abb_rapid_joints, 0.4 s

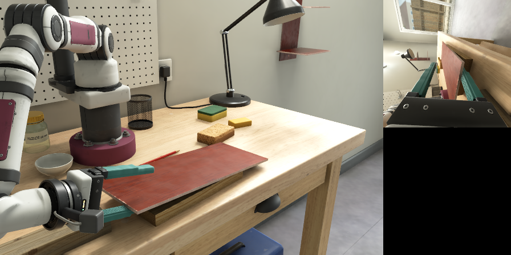R joints 132 74 69 -5 129 68, -94 -339 75, 96 10 -25, -25 -2 -97, 58. Camera -373 -789 381, 62 71 -34, 76 -66 0
MoveAbsJ [132.2,74.1,69.1,-4.9,129.4,68.0], vmax, fine, tool0;
g_MoveTo 58.3;

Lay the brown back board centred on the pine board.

MoveAbsJ [130.1,63.3,81.1,4.0,104.9,80.9], vmax, fine, tool0;
g_MoveTo 80.0;
